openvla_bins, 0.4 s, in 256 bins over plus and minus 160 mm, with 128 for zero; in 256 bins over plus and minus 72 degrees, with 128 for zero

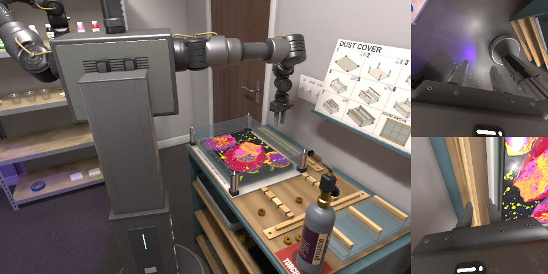R 389 -77 1379, 4 89 46, -86 27 -43, 32. L -641 -336 1249, 3 88 48, 88 20 -43, 50. Base. Camera 1588, -3 -88 -48

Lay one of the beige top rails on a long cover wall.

159 167 133 130 136 133 74 128 128 128 128 128 128 116 128 128 128
